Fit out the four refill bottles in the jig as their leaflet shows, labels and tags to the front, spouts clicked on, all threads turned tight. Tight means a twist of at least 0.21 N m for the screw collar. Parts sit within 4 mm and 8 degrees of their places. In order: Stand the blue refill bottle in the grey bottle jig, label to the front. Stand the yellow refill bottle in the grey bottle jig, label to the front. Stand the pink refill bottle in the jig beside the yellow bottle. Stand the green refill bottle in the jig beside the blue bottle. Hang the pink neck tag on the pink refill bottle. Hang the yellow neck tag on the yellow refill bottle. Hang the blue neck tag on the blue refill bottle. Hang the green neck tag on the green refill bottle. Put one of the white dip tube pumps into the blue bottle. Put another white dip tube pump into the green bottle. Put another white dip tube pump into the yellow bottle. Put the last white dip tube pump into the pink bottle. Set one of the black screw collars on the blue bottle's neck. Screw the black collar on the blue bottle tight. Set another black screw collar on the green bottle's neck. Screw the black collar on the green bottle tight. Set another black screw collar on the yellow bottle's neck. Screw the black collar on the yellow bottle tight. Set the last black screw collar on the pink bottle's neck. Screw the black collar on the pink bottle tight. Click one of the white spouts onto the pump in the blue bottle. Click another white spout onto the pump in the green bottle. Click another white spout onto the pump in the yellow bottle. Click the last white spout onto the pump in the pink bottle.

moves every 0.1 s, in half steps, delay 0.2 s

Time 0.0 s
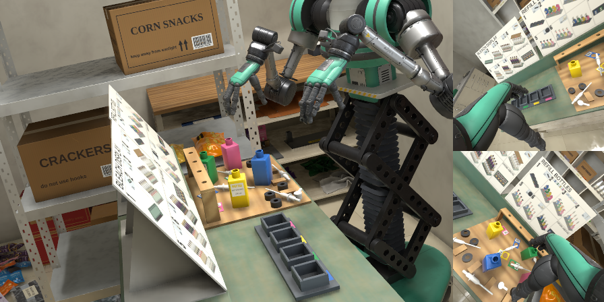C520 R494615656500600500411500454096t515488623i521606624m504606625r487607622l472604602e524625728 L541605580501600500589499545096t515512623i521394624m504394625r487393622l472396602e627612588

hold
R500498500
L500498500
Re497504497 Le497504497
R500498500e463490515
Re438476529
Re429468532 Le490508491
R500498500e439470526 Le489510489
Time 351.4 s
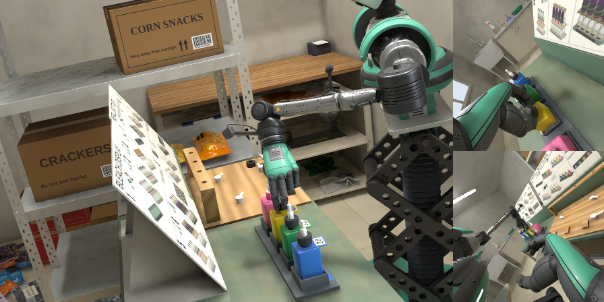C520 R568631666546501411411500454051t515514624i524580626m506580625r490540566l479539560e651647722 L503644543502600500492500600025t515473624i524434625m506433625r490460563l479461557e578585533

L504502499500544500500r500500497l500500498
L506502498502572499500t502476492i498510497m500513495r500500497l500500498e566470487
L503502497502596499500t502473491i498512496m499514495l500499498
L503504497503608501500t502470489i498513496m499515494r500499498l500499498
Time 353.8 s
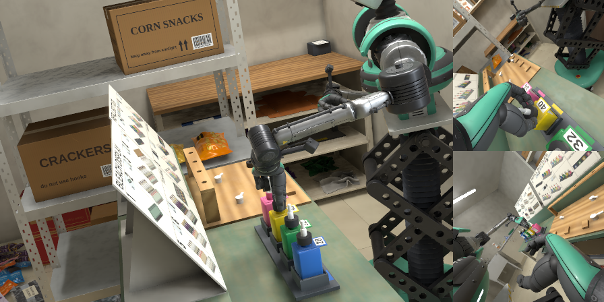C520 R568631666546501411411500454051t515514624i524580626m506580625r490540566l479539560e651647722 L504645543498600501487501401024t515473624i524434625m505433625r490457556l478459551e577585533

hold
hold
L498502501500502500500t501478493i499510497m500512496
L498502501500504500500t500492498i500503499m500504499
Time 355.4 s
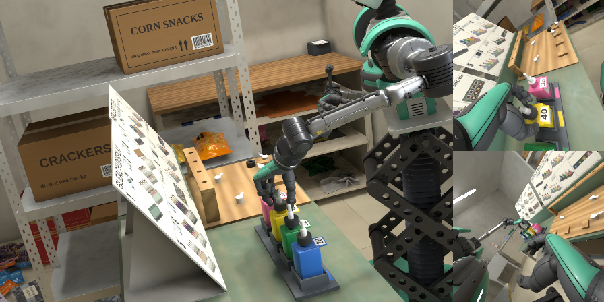C520 R568631666546501411411500454051t515514624i524580626m506580625r490540566l479539560e651647722 L504645543500600499576499435046t514484624i524423625m506423626r490459561l479461558e602574532

L497498503501430502500l500500501
L497498503501434502500r500499501e498456512
L497498503500436500500r500499501
L496498501500436500500r500499501e498494501
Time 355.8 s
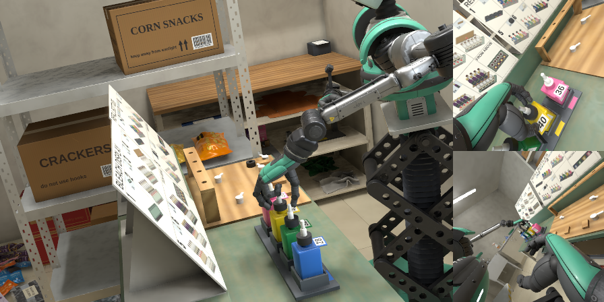C520 R568631666546501411411500454051t515514624i524580626m506580625r490540566l479539560e651647722 L504645543501600499598499479046t515484624i524423625m506423626r490461564l478461559e605566533

L498500501500432500500r500500501
L496500500499416503500r500500501
L495498498498402501500
L492496497498392501500
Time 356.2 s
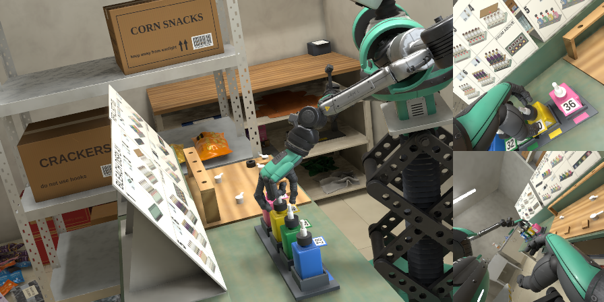C520 R568631666546501411411500454051t515514624i524580626m506580625r490540566l479539560e651648722 L504645543501600499595499531046t515484624i524423625m506423626r490460565l478461560e603565534

L494498496500388500500
L497500497500388500500
L500502496499394498500
L504502499499412496500
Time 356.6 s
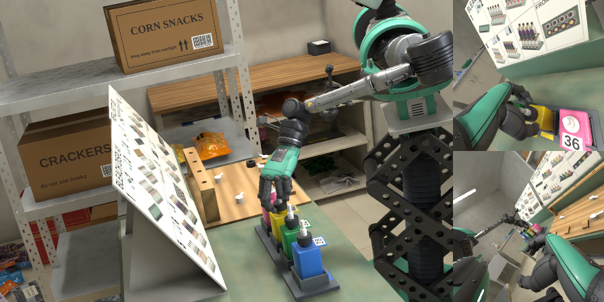C520 R568631666546501411411500454051t515514624i524580626m506580625r490540566l479539560e651648722 L503644543500600499557501582046t515484624i524423625m506423626r490460566l478461560e593572532

L504500500499436496500
L504500500501464497500
hold
hold
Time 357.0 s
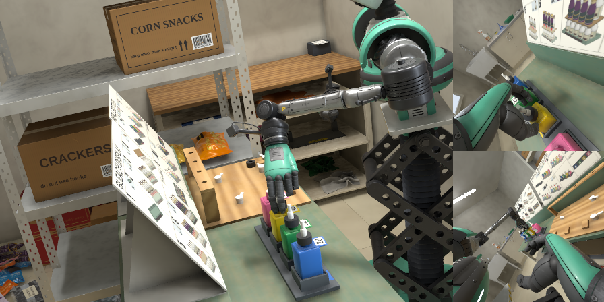C520 R568631666546501411411500454051t515514624i524580626m506580625r490540566l479539560e651648722 L503644542500600499500501600046t515484624i524423625m506423626r490460566l478461560e579583533

hold
Lt500499500m500501500
L499500503500498500500t500495500i500505500m500506500
L499500503498494501500
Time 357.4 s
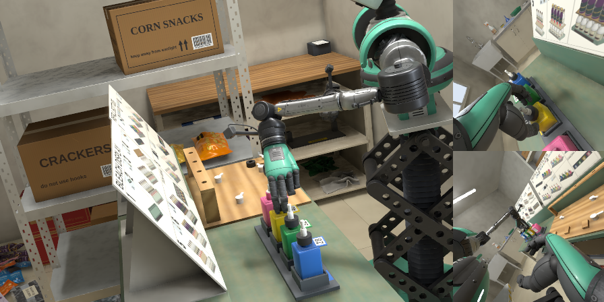C520 R568631666546501411411500454051t515514624i524580626m506580625r490540566l479539560e651648722 L503645542501600500493500600046t515484624i524423625m506423626r490460566l478461560e578584533

Lt500495500i500505500m500506500
Lt500496500i500504500m500506500
Lt500496500i500504500m500506500
Lt500496500i500504500m500506500
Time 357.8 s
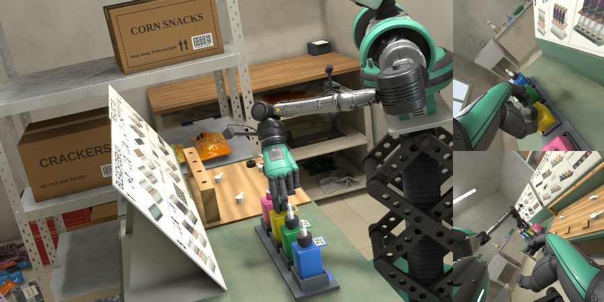C520 R568631666546501411411500454051t515514624i524580626m506580625r490540566l479539560e651648722 L503645543501600499491501600035t515479624i524428625m506429626r490460566l478461560e577585533

Lt501500500i500504500m500501499
Li500504500
Li500504500
Li500504500
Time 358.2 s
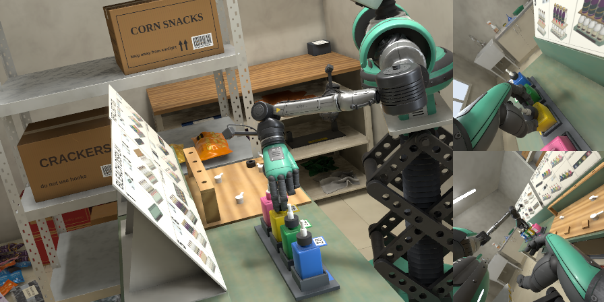C520 R568631666546501411411500454051t515514624i524580626m506580625r490540566l479539560e651648722 L503645543501600499491501600029t515478625i524433625m506433626r490460566l478461560e577585533

Lt500499500i500505500
L500502500t500492498i499502499m500503499
Lt501482496i499505498m500507498r500500497l501500497
L500502500502504499500t501481496i499506498
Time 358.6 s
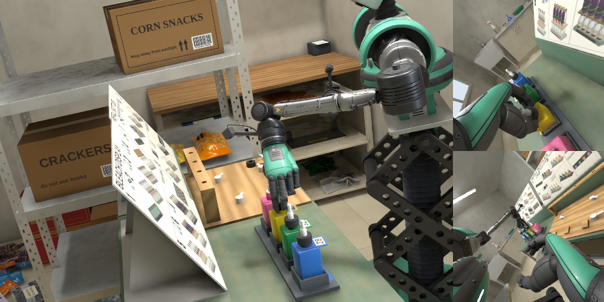C520 R568631666546501411411500454051t515514624i524580626m506580625r490540566l479539560e651648722 L503645543501600499491501600028t515478625i524437626m506433625r490460566l478461560e577585533

L503502501502522499500t502480495i499509497m499509497r500500497
L504502500500544500500i498510497m499510497r500500497l501500497
L506502498500572500500m499510496r500500497
L506502498500596500500t501478493i498512496m500511496r500500497e581442492
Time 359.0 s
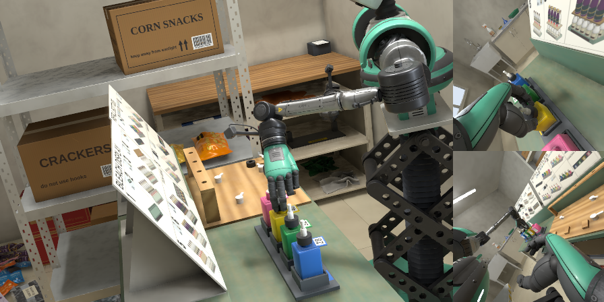C520 R568631666546501411411500454051t515514624i524580626m506580625r490540566l479539560e651648722 L503645543501600499500501600025t516474624i524436625m506433625r490460563l479461557e579584533

L504502499499608498500t501475492i498513496m500512496r500500497l500500498
L504502499502610499500t500472490i498515495m500513495l500500498
L504504499502610499500r500499498l500499498
L504504499502608499500
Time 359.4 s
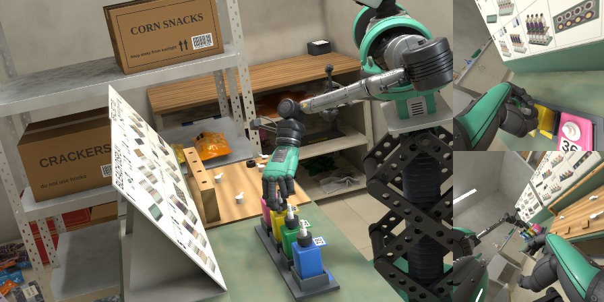C520 R568631666546501411411500454051t515514624i524580626m506580625r490540566l479539560e651647722 L504645542501600498561500579024t517474624i524436625m506434625r491460559l479461554e593574532

L503502497501592502500t499473491r499499499l500499499e532456515
L500502496501574502500
L500502496501562502500r499499499l500499499
L500502494500560500500
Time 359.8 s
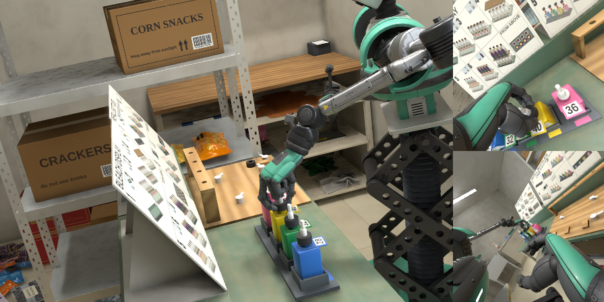C520 R568631666546501411411500454051t515514624i524580626m506580625r490540566l479539560e651647722 L504645543501600498597499522024t517474624i524436625m505434625r490459558l479460552e603564534

L500502494500560500500
L498502494502562499500r500499499l500499499
L499504496502564499500
L499504498502578499500
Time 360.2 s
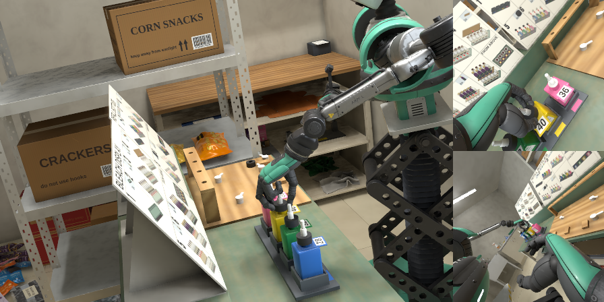C520 R568631666546501411411500454051t515514624i524580626m506580625r490540566l479539560e651648722 L504645542500600498598499480024t517474624i524436625m505434625r490459557l478459552e604563534

L499504498502594499500
L497504499502606499500t498473491r500499500
L497504499502610499500
L497504499500612500500
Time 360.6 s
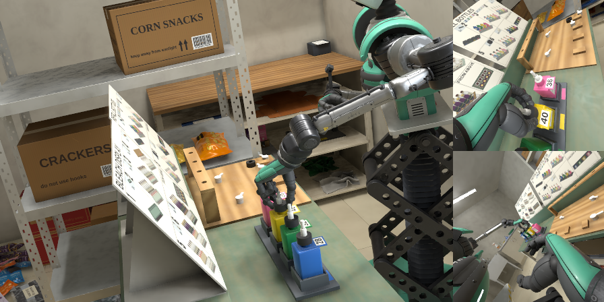C520 R568631666546501411411500454051t515514624i524580626m506580625r490540566l479539560e651648722 L504645543499600499571500430024t517474624i524436625m505434625r490458556l478458551e601574532

L497502499499610498500
L500502500499594498500
L502502499499572498500
L501502497499542498500
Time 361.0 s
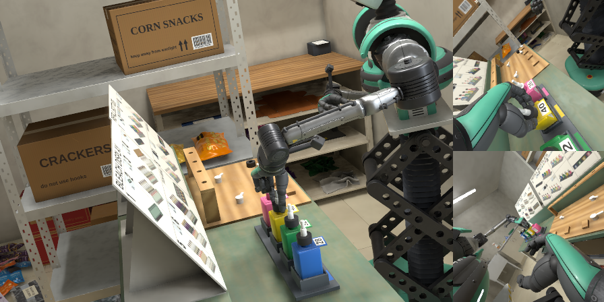C520 R568631666546501411411500454051t515514624i524580626m506580625r490540566l479539560e651647722 L504645543498600500504500400024t515474624i524437625m505434625r490457556l478458551e584582532

L501502497499518498500
hold
hold
hold
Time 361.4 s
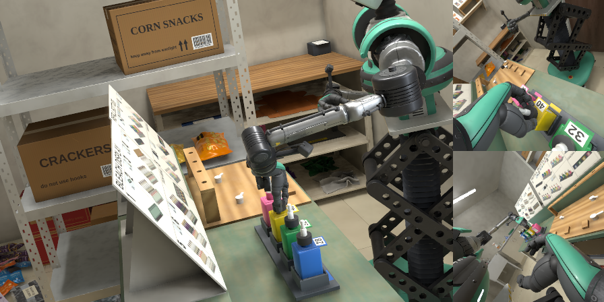C520 R568631666546501411411500454051t515514624i524580626m506580625r490540566l479539560e651648722 L504645543499600501479501402024t514474624i524437625m505434625r490457556l478458551e575586534

L499500498500502500500t501483496i499508498m500509497
L499502498500504500500t500497500i500501500m500502500
L499502498499506498500t500501500i500499500m500499500
L500502500499502498500t500501500i500499500m500499500
L500500500500482500500t499502500i500498500m500498500
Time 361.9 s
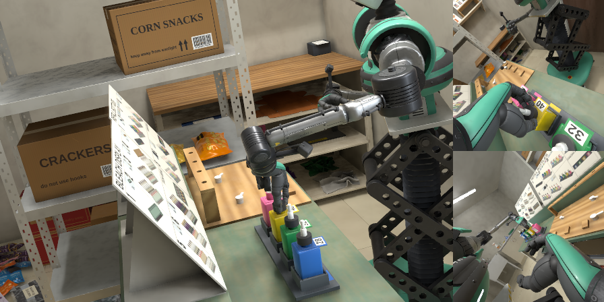C520 R568631666546501411411500454051t515514624i524580626m506580625r490540566l479539560e651648722 L504645543499600501476501403026t514476625i524436625m505433625r490457556l478458551e575586534

L503500501500454500500i500498500m500498500
L504500500500422500500t500506500i499491500m500492500r500501502l500501502
L505498502500400500500t501507500i499489500m500491500r500503504l500501503
L504496505501386502500m501493500r500502506l501502506e601460488
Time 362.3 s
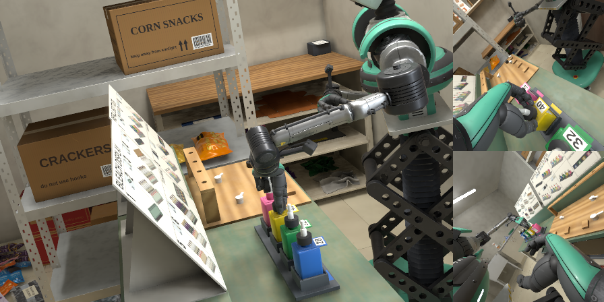C520 R568631666546501411411500454051t515514624i524580626m506580625r490540566l479539560e651648722 L504645543499600500496500400031t513477625i524433625m505430625r490457556l478458551e578585533

L500496506501384502500t501502500i500496500m501498500r500501504l500501503
L498498507501388504500
L498500505501394502500r500500502l500500502
L497498503501410502500
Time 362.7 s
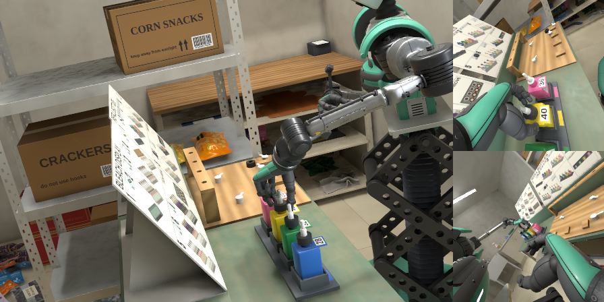C520 R568631666546501411411500454051t515514624i524580626m506580625r490540566l479539560e651647722 L504646543500600499573499432045t515483625i523423625m506423625r490460562l478460556e600575531

L497496503501428502500r500500502
L498498501501438502500r500500502l500500501
L499500503500442500500r500500502l500500501
L497500503500442500500r500500502
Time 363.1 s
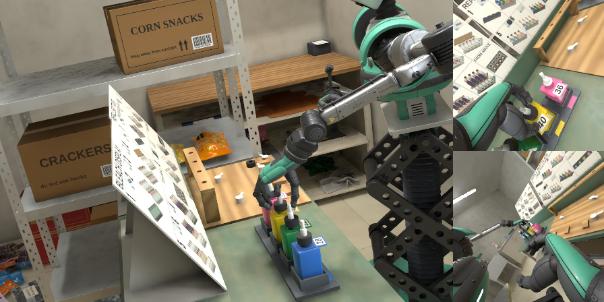C520 R568631666546501411411500454051t515514624i524580626m506580625r490540566l479539560e651647722 L504645543500600499597499476045t515483625i524423625m506423625r490460564l478460558e604566533

L497498503500440500500e491486504
L496498501500436500500l501501501
L497498499501432502500
L497500497500416500500
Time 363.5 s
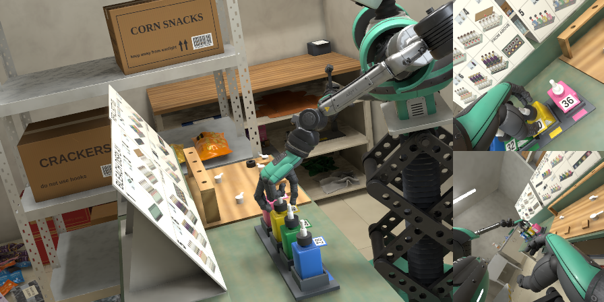C520 R568631666546501411411500454051t515514624i524580626m506580625r490540566l479539560e651647722 L504645543501600499599499517045t515483625i524423625m506423625r490460566l478460559e602558536

L494500496498396501500
L493498498498384501500
L497498497498386501500
L500500496499406498500
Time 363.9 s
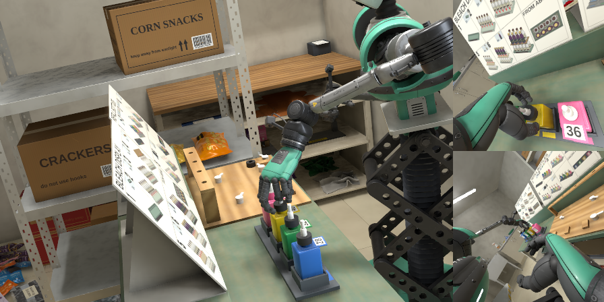C520 R568631666546501411411500454051t515514624i524580626m506580625r490540566l479539560e651647722 L503645543500600499570500572045t515483625i524423625m506423625r490460566l479461559e597565533

L503500497499430498500
L504500499499460498500
hold
hold
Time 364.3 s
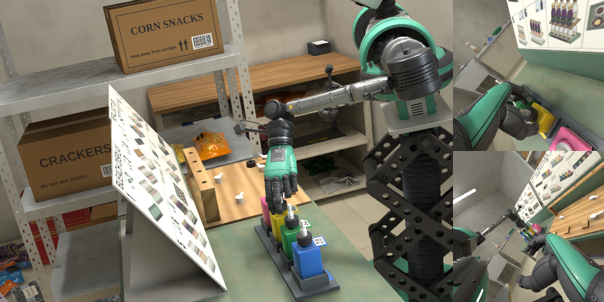C520 R568631666546501411411500454051t515514624i524580626m506580625r490540566l479539560e651647722 L503645542500600499518501598045t515483625i524423625m506423625r490460566l479461559e584577532

hold
L501500502501498497500t500497500i500503500m500503500
L501500504501494497500t500494500i500505500m500505500
Li500505500m500505500
Lt500495500i500505500m500505500
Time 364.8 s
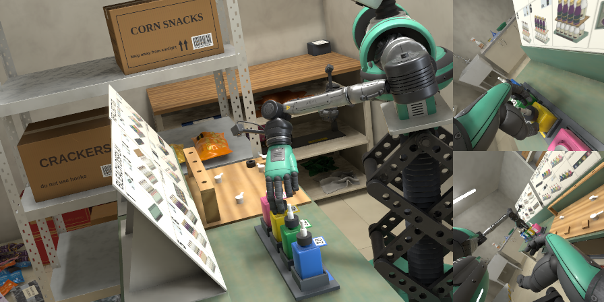C520 R568631666546501411411500454051t515514624i524580626m506580625r490540566l479539560e651647722 L503645542501600499514501599044t515483625i524424625m506423625r490460566l479461559e582579532

L500498500t500495500i500505500m500505500
Lt500495500i500505500m500505500
Lt500495500i500505500m500505500
Lt500500499i500506500m500500499
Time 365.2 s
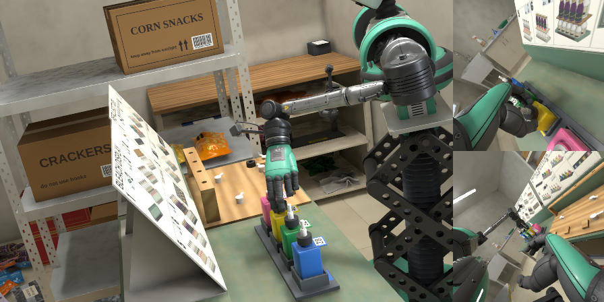C520 R568631666546501411411500454051t515514624i524580626m506580625r490540566l479539560e651647722 L503645543502600499512500599031t515476625i524430625m506430625r490460566l479461559e582580532

Lt501492498i500503499m500503499
L500502500t502480495i499507498m500508497r500500497l500500498
Lt502476493i499508497m499510497
Li498509497m499510496r500500497l501500497
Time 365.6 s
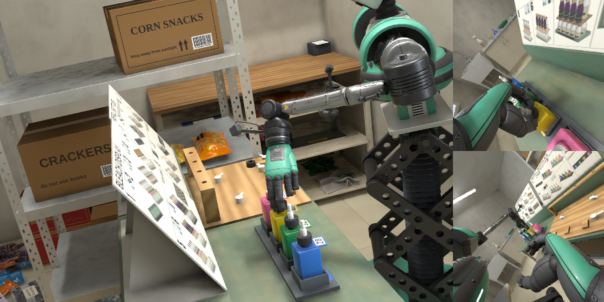C520 R568631666546501411411500454051t515514624i524580626m506580625r490540566l479539560e651647722 L503645543502600499512500599028t515476625i524434626m506432625r490460566l479461559e582580532

L500502500i498510497m499512496r500500497
L502502499500504500500m500512496r500500497l501499498
L502502499500522500500r500500497l500500498
L504502499500544500500t502476492i499512496m500513495r500500497l500500498
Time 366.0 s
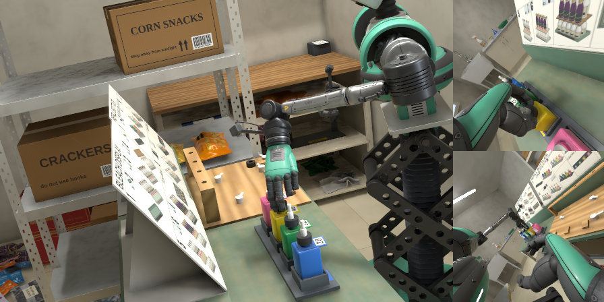C520 R568631666546501411411500454051t515514624i524580626m506580625r490540566l479539560e651647722 L503645543502600499512500599024t515472624i524434625m506432625r490460563l479461556e582580532

L503502497501574502500t501473491i499513496m500514495l500500498
L503502497501596502500t502471489i498514495m500515494r500499497l500499498
L503502497500608500500t501470489i498513496l500499498e579430510
L504502499500610500500
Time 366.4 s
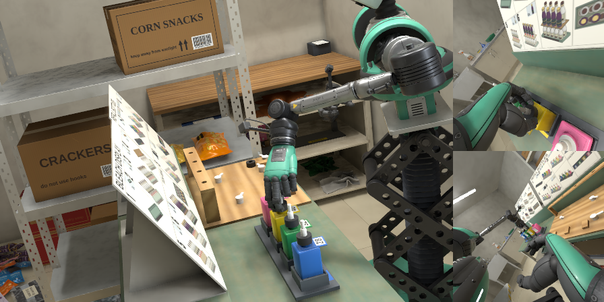C520 R568631666546501411411500454051t515514624i524580626m506580625r490540566l479539560e651647722 L503645543501600499539501592024t516473624i524435625m506433625r490460559l479460554e588573532

L503504497502596499500t501471489r499499499l500499499
L503504497502582499500e521454515
L501504497503572501500
L500502496501564502500r500499499l500499499
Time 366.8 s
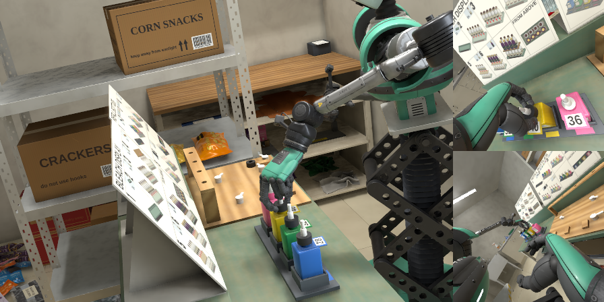C520 R568631666546501411411500454051t515514624i524580626m506580625r490540566l479539560e651647722 L504645542501600498590500543024t516473624i524435625m506433625r490459557l478459552e601561535

L500502494501558502500e509514496
L498502494501556502500e519554484
L497504499503558501500
L499504498500566500500
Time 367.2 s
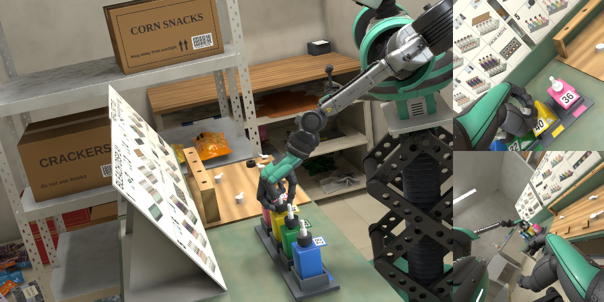C520 R568631666546501411411500454051t515514624i524580626m506580625r490540566l479539560e651647722 L504645542501600498600499499024t516472624i524435625m506433625r490458556l478458551e602557536

L499504498499576498500
L498504501500588500500
L498504501502600499500
L498504501502602499500
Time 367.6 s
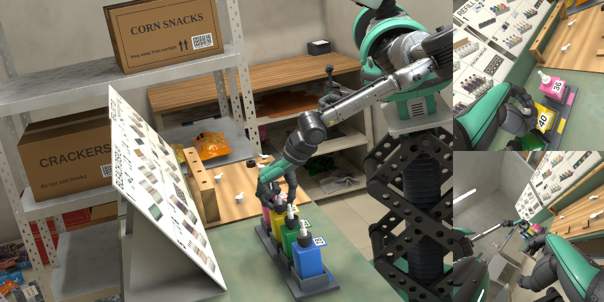C520 R568631666546501411411500454051t515514624i524580626m506580625r490540566l479539560e651648722 L504645542500600499586499449024t516472624i524435625m506433625r490458556l478458551e601573532

L500504500502586499500
L502502499500562500500
L502502499500532500500t498471489r500499500
hold
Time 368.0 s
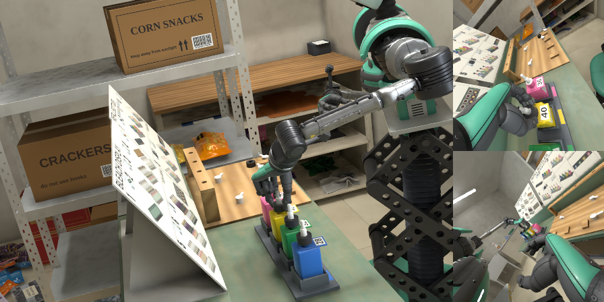C520 R568631666546501411411500454051t515514624i524580626m506580625r490540566l479539560e651648722 L504645543499600500539501408024t518472624i524434625m506433625r490458556l478458551e590580531

Lt496472489i497515495
L500502500499502498500
hold
Lt495472489
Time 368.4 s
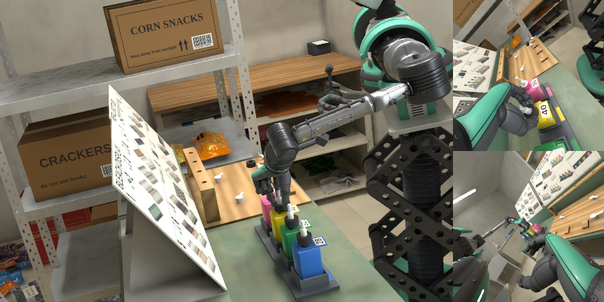C520 R568631666546501411411500454051t515514624i524580626m506580625r490540566l479539560e651648722 L504645543499600501532501405024t519472624i524433625m506433625r490457556l478458551e588580531

L500502500500514500500
L500502500498530501500
L500502500498540501500
L500502500499540498500t494472489
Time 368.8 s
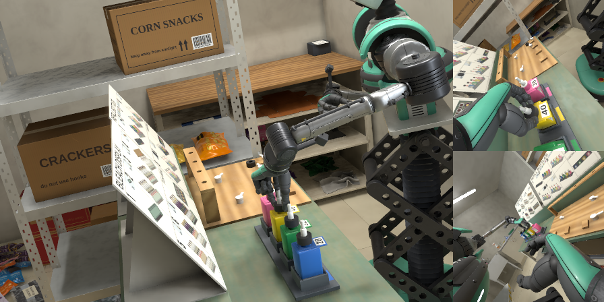C520 R568631666546501411411500454051t515514624i524580626m506580625r490540566l479539560e651648722 L504645543499600500526501403024t518472624i523433625m506433625r490457556l478458551e586581532

L500502500499530498500
Lt492472489
L502502499500506500500
hold
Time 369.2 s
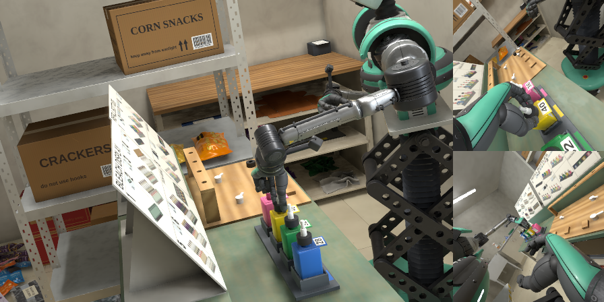C520 R568631666546501411411500454051t515514624i524580626m506580625r490540566l479539560e651648722 L504645543499600500505500400023t519472624i523433625m505434624r490457556l478458551e581583532

Lt490472489m501513495
Lt495482494i500510497m501509497
Lt498496499i500502499m500502499
L502504499t500501500i500499500m500499500
Lt499501500i499499500m500498500
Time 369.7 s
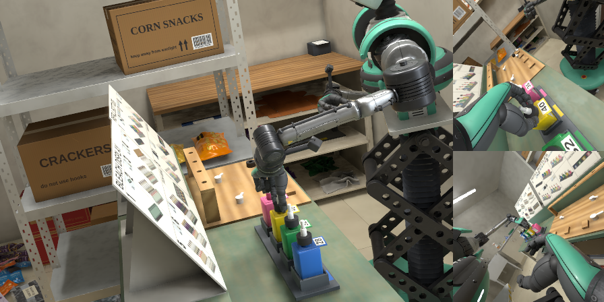C520 R568631666546501411411500454051t515514624i524580626m506580625r490540566l479539560e651648722 L504645543499600500504500400024t520472624i523433625m506434624r490457556l478458551e581583532

L502502499t499502500i499498500m500498500
Lt499502500i500498500m500498500
L500498500t498508500i500493500m500493500r500501502l500501501
L500490500t497512500i501488500m501485500r500502504l501503503
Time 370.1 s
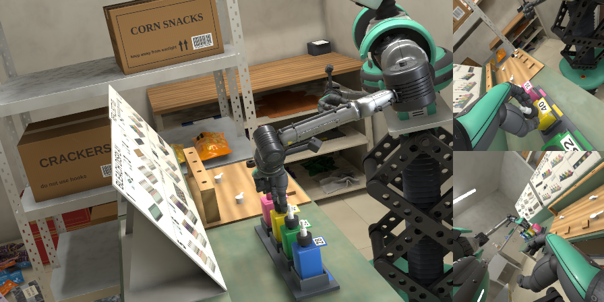C520 R568631666546501411411500454051t515514624i524580626m506580625r490540566l479539560e651648722 L504646543499600500503500400029t520475624i522430625m505431624r490457556l478458551e581583532

L500476500t497513500i501488500m501485500r500501503l500502504
L500452500t497509500m501492501r500501506l501502506
L498432507
L497420520500498500500r500501504l501500504
